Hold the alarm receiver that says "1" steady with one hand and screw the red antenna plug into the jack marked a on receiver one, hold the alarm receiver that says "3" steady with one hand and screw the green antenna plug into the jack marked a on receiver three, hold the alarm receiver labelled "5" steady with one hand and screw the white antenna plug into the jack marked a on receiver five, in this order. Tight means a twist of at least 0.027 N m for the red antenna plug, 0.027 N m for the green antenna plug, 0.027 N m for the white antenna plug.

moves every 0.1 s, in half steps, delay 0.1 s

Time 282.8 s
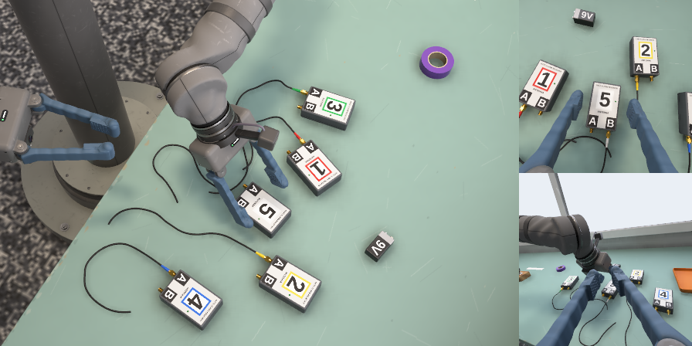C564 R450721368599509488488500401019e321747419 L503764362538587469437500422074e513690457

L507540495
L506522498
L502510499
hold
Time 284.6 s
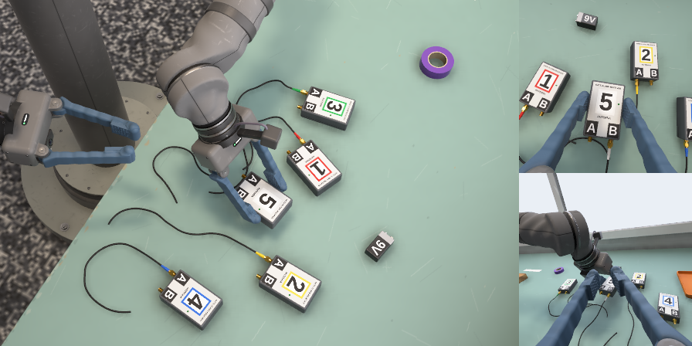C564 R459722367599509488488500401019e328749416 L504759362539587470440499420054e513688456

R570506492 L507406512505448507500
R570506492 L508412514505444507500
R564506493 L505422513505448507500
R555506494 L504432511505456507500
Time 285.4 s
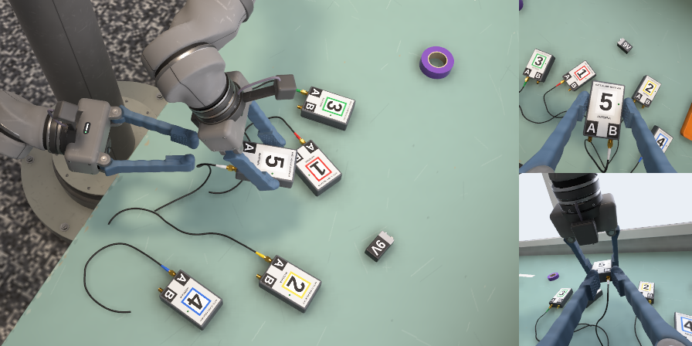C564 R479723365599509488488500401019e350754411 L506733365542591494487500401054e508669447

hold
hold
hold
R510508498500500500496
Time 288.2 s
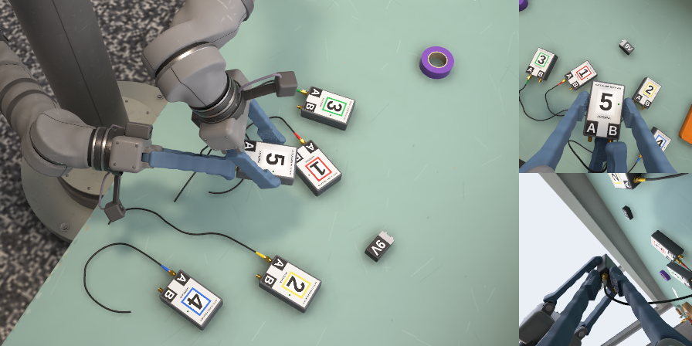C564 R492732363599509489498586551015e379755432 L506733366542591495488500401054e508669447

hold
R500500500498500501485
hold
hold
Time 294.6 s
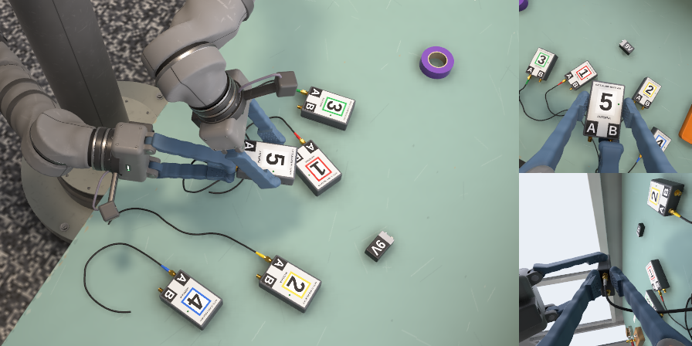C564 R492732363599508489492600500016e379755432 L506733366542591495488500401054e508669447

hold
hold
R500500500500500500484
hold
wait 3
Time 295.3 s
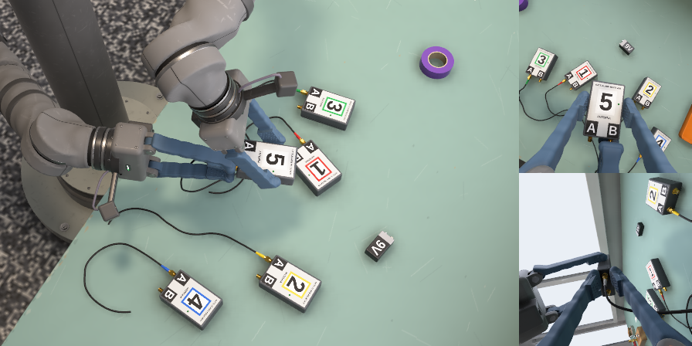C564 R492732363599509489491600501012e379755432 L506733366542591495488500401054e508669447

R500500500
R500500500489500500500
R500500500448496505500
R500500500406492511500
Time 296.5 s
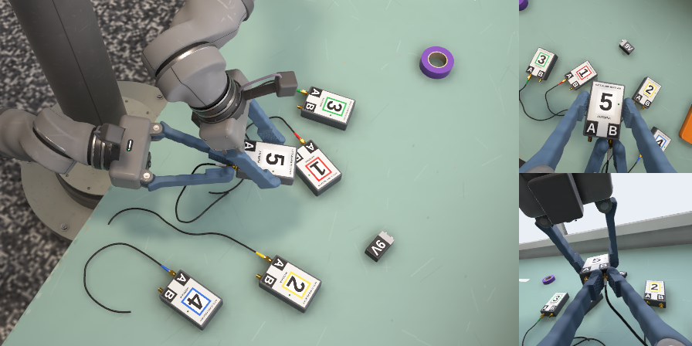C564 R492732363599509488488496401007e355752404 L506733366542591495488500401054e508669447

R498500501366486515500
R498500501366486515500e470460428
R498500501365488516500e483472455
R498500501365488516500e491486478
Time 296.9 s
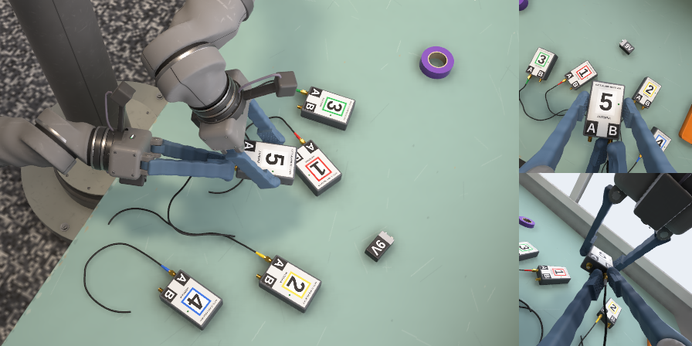C564 R492732363599508488499423436007e348745388 L506733366542591495488500401054e508669447

R498500501365488516500e495492487
R498500501365486516500e495494493
R498500501365488516500e495496493
R498500501365488516500e495496493
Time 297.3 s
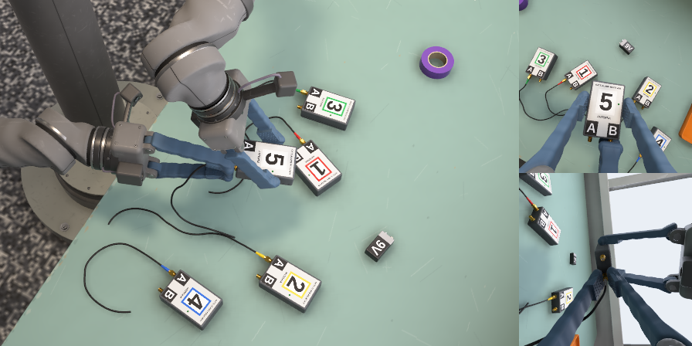C564 R492732363599508488510401513007e347743385 L506733366542591495488500401054e508669447

R498500501365488516500e491484478
R498500501375488514500e489476466
R498500501414492510500e490478469
hold
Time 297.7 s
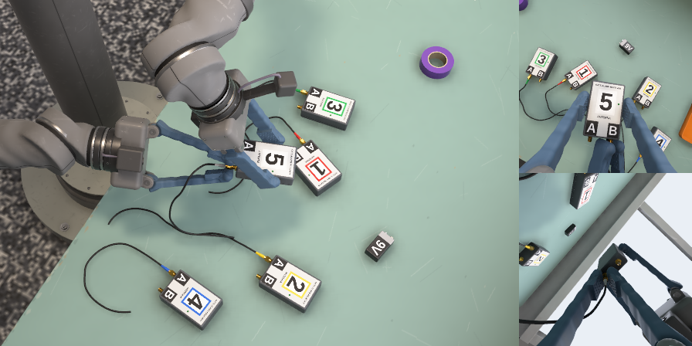C564 R492732363599508488514442580007e346741382 L506733366542591495488500401054e508669447

hold
hold
hold
R498500501503500501510
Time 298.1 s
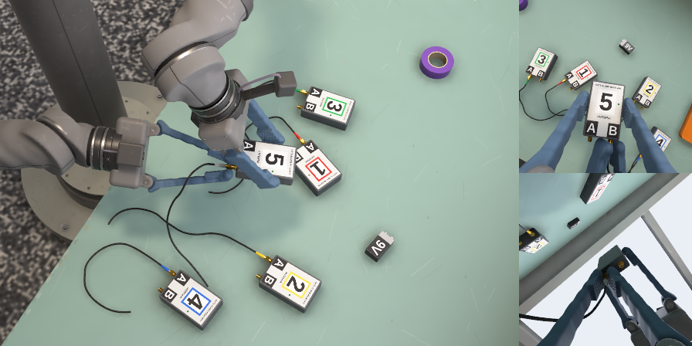C564 R492732363599508488514451586007e345739380 L506733366542591495488500401054e508669447

R498500501503500501509
hold
hold
R499500498512500498500
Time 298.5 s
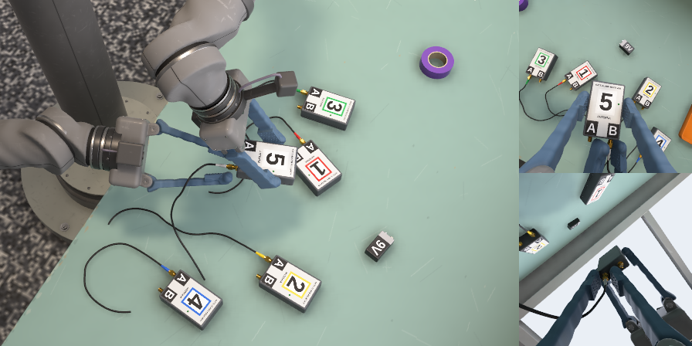C564 R492732363599509488514451586017e345739380 L506733366542591495488500401054e508669447

R502500499553504493500
R504500499598508488500
R504500500630512486500
R502500499640512485500
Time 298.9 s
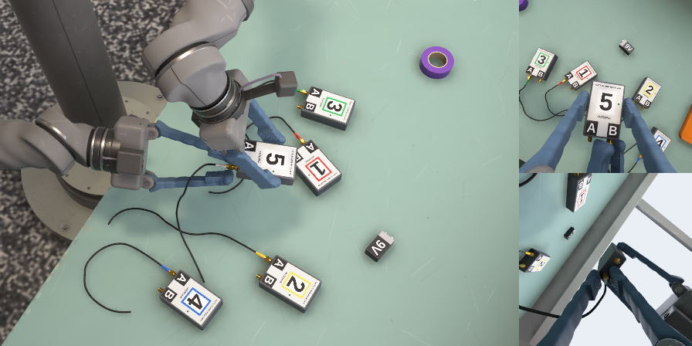C564 R492732363599508489513422562016e346741383 L506733366542591495488500401054e508669447

R500500500640512485500
R500500500640512485500
R500500500640514485500
R500500500642514484500e568540615
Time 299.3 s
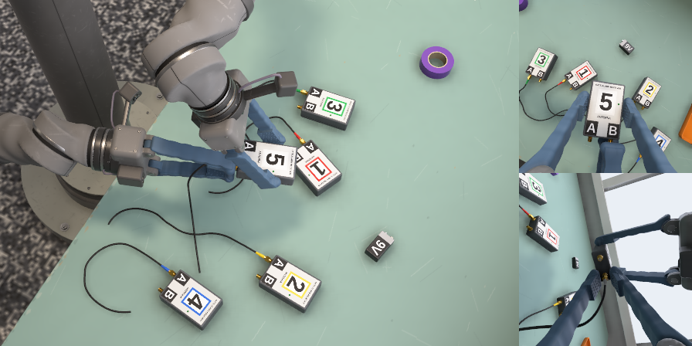C564 R492732363599509489505405470016e355751402 L506733366542591495488500401054e508669447

R500500500642514484500e574530615
R500500500640512485500e578520607
R500500500640512485500
R500502500640512485500
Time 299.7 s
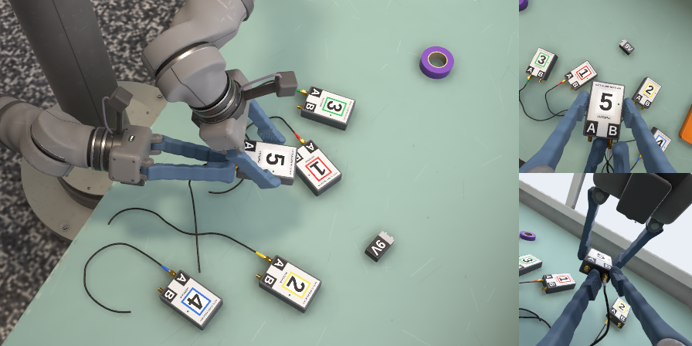C564 R492732363599508489493461408016e368756421 L506733366542591495488500401054e508669447

R501502502641514487500
R500500500641514487500e556494556
R500500500642514486500e530496529
R499500498642512484500e512498510
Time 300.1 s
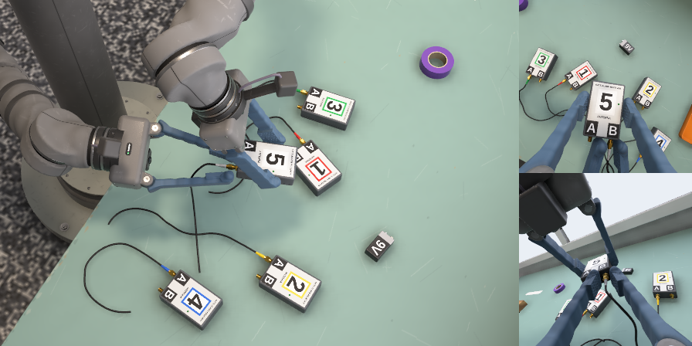C564 R492732363599509489486535408016e377755431 L506733366542591495488500401054e508669447

R500500500642512484500e502500499
R500500500642512484500e496500495
R500500500642512484500e496500495
R500500500642512484500e500500500
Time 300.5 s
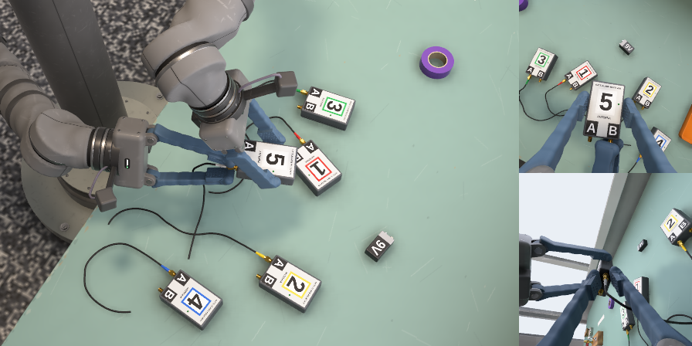C564 R492732363599508489490597479016e378755432 L506733366542591495488500401054e508669447

R500500500642512486500e503500503
R500500500642512486500e503500503
R500498500642512486500e503500501
R500500500630512486500e504500505
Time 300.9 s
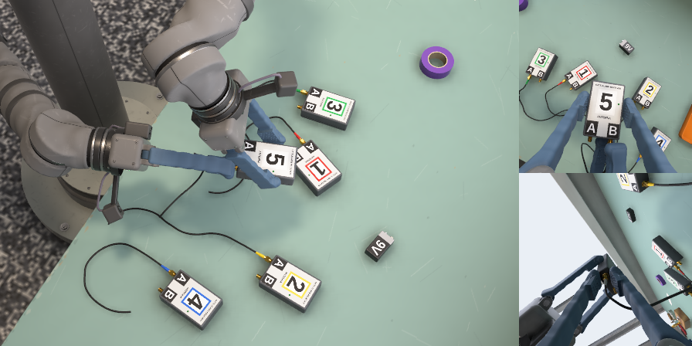C564 R492732363599508489499585552016e379755432 L506733366542591495488500401054e508669447

R500500500588508490500e506498504
R500500500544504496500e503500503
hold
hold
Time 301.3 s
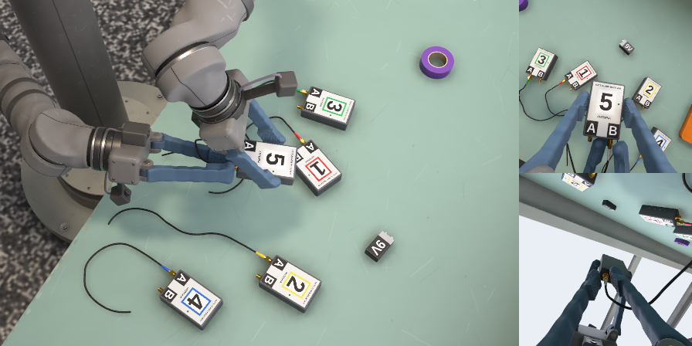C564 R492732363599509489506550586016e379755433 L506733366542591495488500401054e508669447

R503500501500500500500
hold
R500500500500500500484
hold
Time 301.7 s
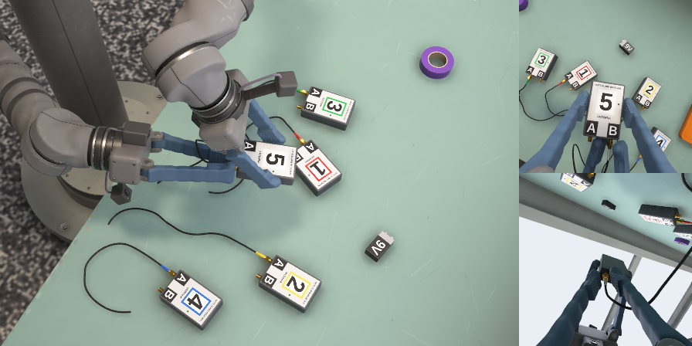C564 R492732363599509489505550587016e380755433 L506733366542591495488500401054e508669447

hold
R500500500
hold
hold
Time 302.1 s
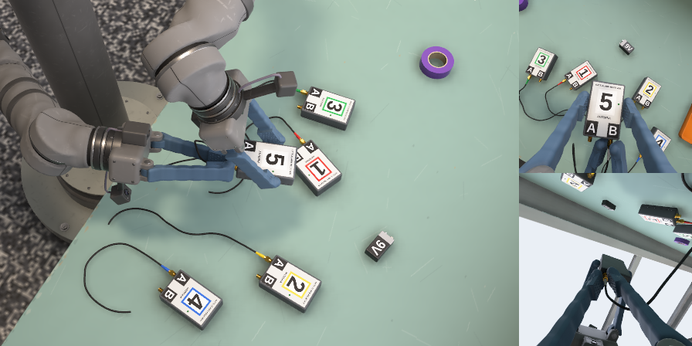C564 R492732363599509489505550587007e380755433 L506733366542591495488500401054e508669447

R500500500475498501500
R500500500427494506500
R500500500387490511500
R500500500365488516500
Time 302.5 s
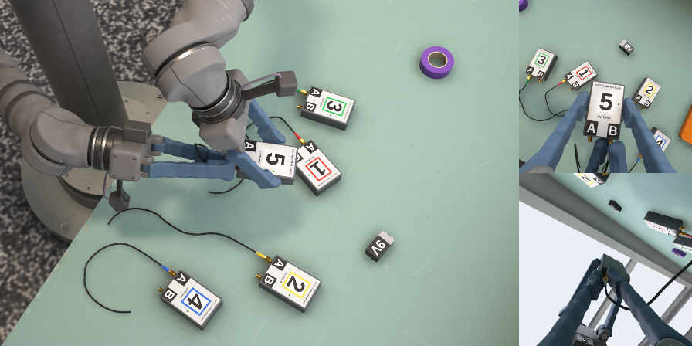C564 R492732363599509489502570572007e377755430 L506733366542591495488500401054e508669447

R498500501360488515500
R498500501360488515500
R498500501360488515500
R498500501358486516500
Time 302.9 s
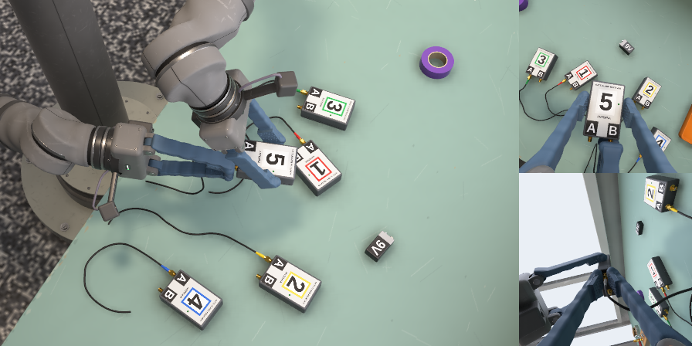C564 R492732363599509488491599495007e363755416 L506733366542591495488500401054e508669447

R500500500358486516500e434462388
R500500500358486516500e442454389
R498500501360486515500e452450396
R498500501360486515500
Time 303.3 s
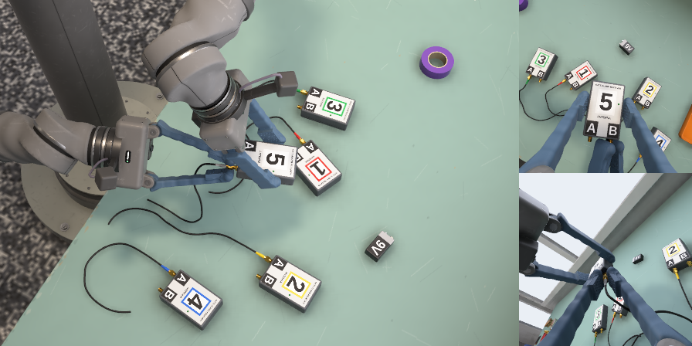C564 R492732363599508488486550414007e350748394 L506733366542591495488500401054e508669447

R498500501360488515500e478466442
R498500501360488515500e489484472
R498500501358488516500e496494491
R498500501358488516500e498496494
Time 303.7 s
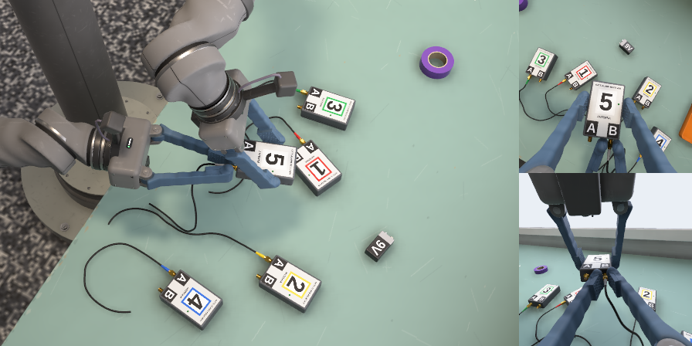C564 R492732363599508488490477403007e347743386 L506733366542591495488500401054e508669447

R500500500358488516500e499498496
R498500501358488516500e500500500
R498500501358488516500e501502502
R498500501358488516500e497498499
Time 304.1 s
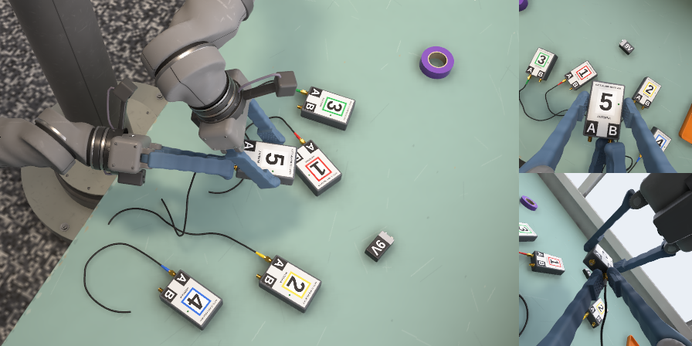C564 R492732363599508488502411455007e347743386 L506733366542591495488500401054e508669447

R498500501358488516500e499498496
R498500501358488516500e496496495
R498500501358488516500e496494491
R498500501358488516500e492482473
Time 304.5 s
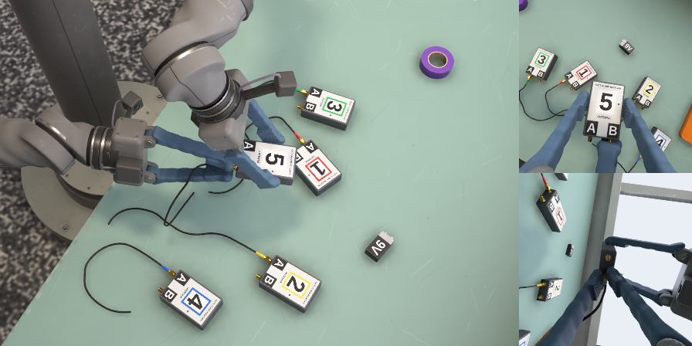C564 R492732363599508488512409539007e347743385 L506733366542591495488500401054e508669447

R498500501385490514500e490476468
R498500501430492508500e492480473
Re495490487
hold
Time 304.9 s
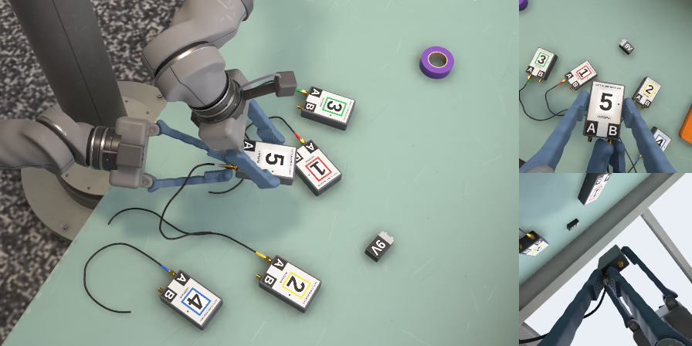C564 R492732363599508489514449585007e345740381 L506733366542591495488500401054e508669447

R498500501500500500500
hold
hold
hold
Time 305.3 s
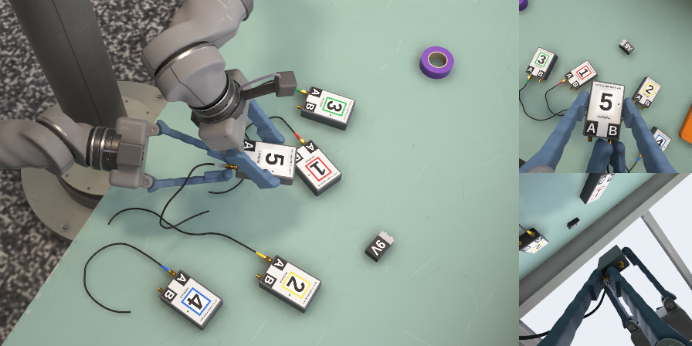C564 R492732363599508489514451586007e345740381 L506733366542591495488500401054e508669447

R498500501500500500510
R498500501500500500509
hold
hold
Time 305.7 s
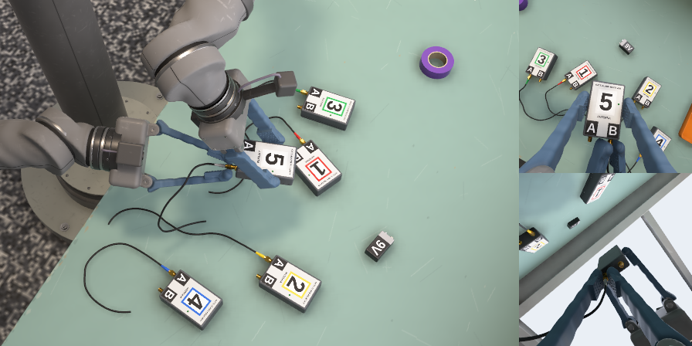C564 R492732363599508488514451586007e345740381 L506733366542591495488500401054e508669447

hold
hold
R500500500511500500500
R502500499550504496500
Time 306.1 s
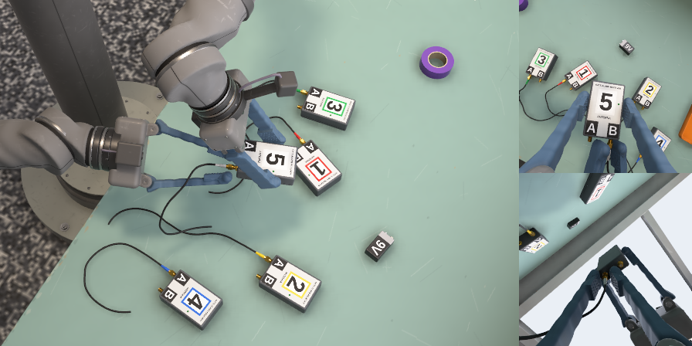C564 R492732363599508489514451586016e345740381 L506733366542591495488500401054e508669447

R504500499594508489500
R504502500627512485500
R502500499638512485500
R500500500642512484500
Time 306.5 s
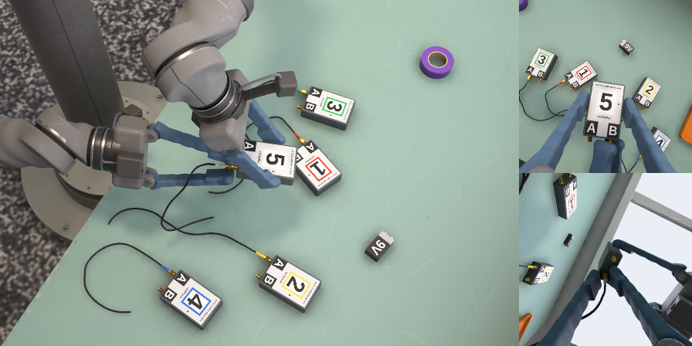C564 R492732363599509489513412545016e347744387 L506733366542591495488500401054e508669447

R500500500642512484500
R500500500642514484500
R500500500640514485500
R500500500640514485500
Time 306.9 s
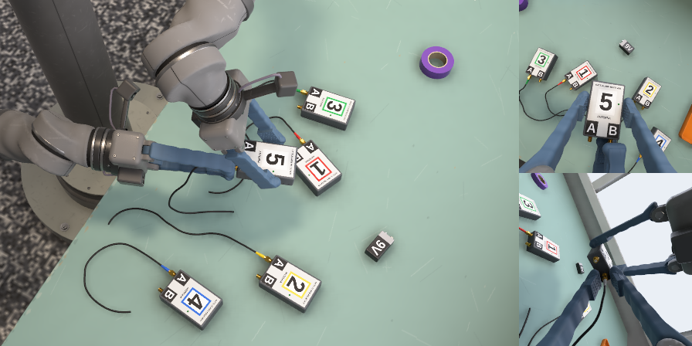C564 R492732363599508489502413451016e358753408 L506733366542591495488500401054e508669447

R500502500640512485500e577520605
R500500500640512485500e582510601
R500500500640512485500e584502596
R500500500641514487500e575496578
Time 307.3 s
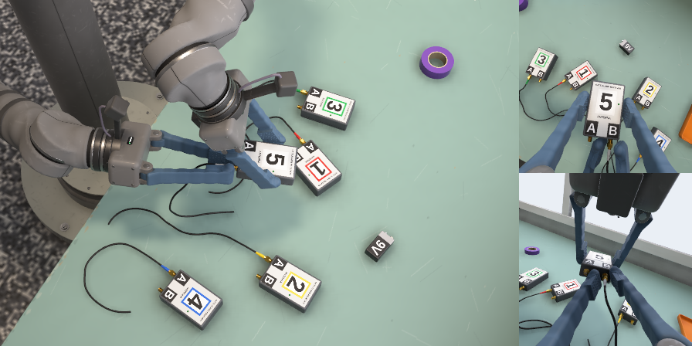C564 R492732363599508489491480402016e372756425 L506733366542591495488500401054e508669447

R500500500641514487500e549494550
R501500502641512487500e525496525
R500500500642512484500e510498509
R502500499642512484500e506498504
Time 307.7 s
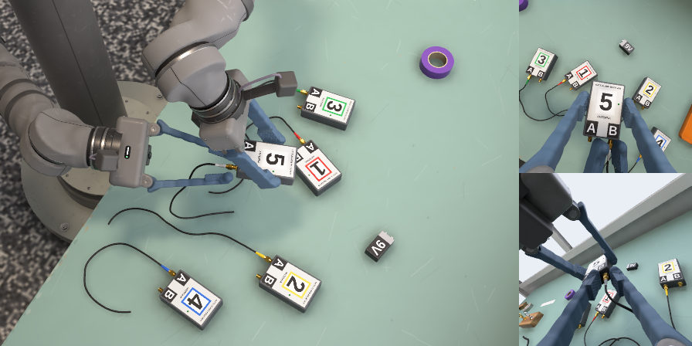C564 R492732363599509489486553416016e378755431 L506733366542591495488500401054e508669447

R502500499642514484500e503500503
R500500500642512486500e501500502
R500500500642512486500e497500497
R500500500642512484500e496500495
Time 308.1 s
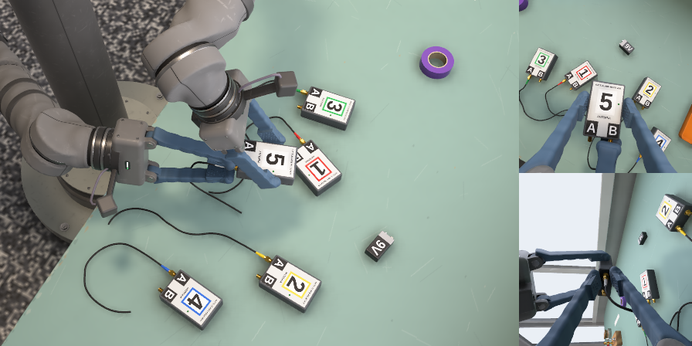C564 R492732363599508489490599487016e379755432 L506733366542591495488500401054e508669447

R500500500642512484500e497500497
R500500500642512484500e498500501
R500500500634512487500e503500501
R500500500595508491500e503500501
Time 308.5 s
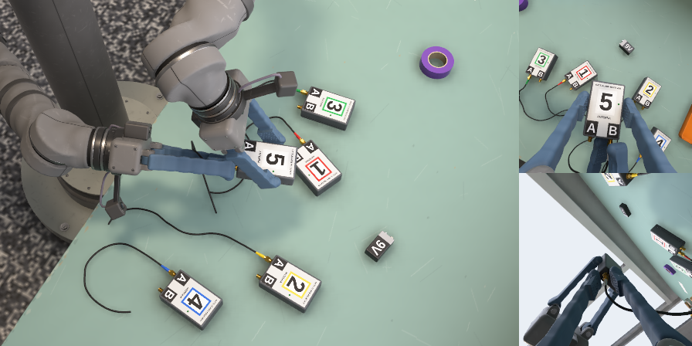C564 R492732363599508489503567574016e378755432 L506733366542591495488500401054e508669447

hold
hold
hold
hold
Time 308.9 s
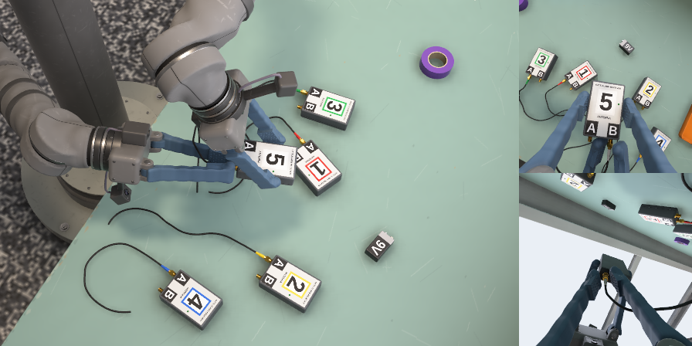C564 R492732363599509489505550587016e379755432 L506733366542591495488500401054e508669447

hold
R500500500500500500484
hold
hold
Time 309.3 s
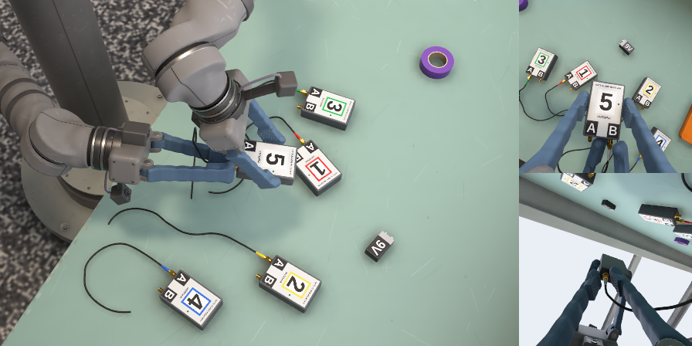C564 R492732363599509489505550586016e379755432 L506733366542591495488500401054e508669447

hold
hold
hold
hold
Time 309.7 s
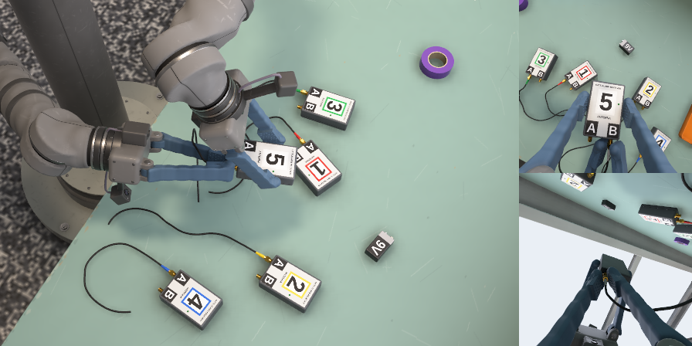C564 R492732363599509489505550587007e379755432 L506733366542591495488500401054e508669447

hold
R500500500473498502500
R500500500428494508500
R497500499387490511500
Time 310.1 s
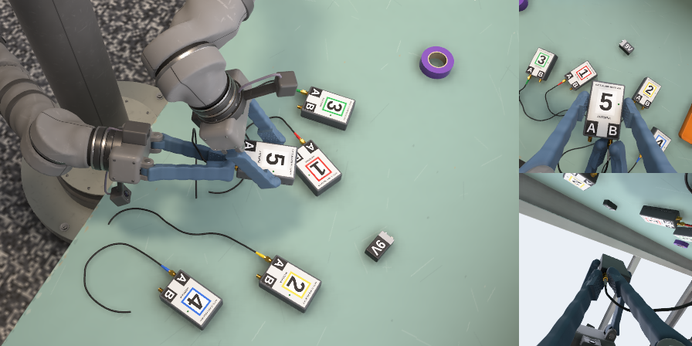C564 R492732363599509489504557582007e378755432 L506733366542591495488500401054e508669447

R497500499366488515500
R498500501360488515500
R498500501358488516500
R498500501358488516500
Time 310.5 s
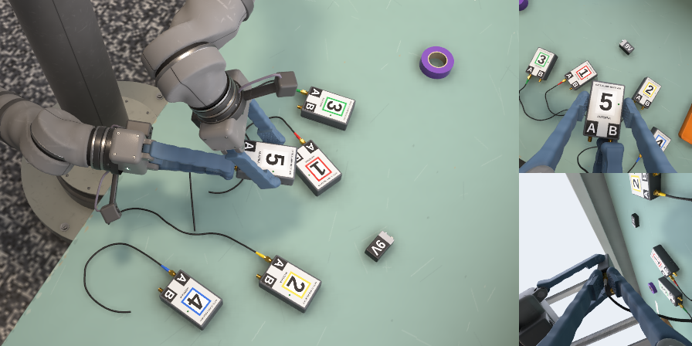C564 R492732363599509488493598516007e366756419 L506733366542591495488500401054e508669447

R497500499360486515500
R497500499360486515500e435460388
R497500499358486516500e442452389
R498500501358488516500e452448396
